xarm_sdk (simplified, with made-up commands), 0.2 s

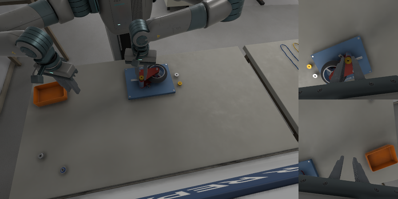R 448 -381 929, 0 0 -100, -59 -81 0, 32. L 464 -64 887, -1 0 -100, -43 -91 0, 24. Base. Camera 896 -216 1508, -42 20 -88, 38 92 2
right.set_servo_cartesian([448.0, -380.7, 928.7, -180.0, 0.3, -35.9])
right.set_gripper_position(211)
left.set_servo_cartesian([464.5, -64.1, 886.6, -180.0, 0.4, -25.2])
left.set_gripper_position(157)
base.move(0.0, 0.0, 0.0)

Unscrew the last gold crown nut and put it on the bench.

right.set_servo_cartesian([448.3, -380.8, 928.3, -180.0, 0.3, -35.9])
left.set_servo_cartesian([465.3, -64.0, 886.8, -180.0, 0.4, -21.7])
left.set_gripper_position(2)
base.move(0.1, 0.2, 0.0)
